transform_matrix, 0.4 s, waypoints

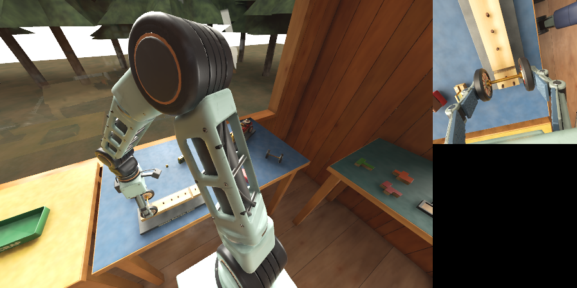R 379 216 118, 0 1 -100, -100 -1 0, 93. Base. Camera -5 97 676, 68 -34 -65, -45 -89 0
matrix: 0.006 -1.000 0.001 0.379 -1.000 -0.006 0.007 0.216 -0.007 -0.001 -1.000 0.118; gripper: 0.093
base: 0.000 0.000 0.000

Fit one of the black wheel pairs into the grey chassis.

matrix: 0.007 -1.000 0.001 0.380 -1.000 -0.007 0.007 0.216 -0.007 -0.001 -1.000 0.086; gripper: 0.082
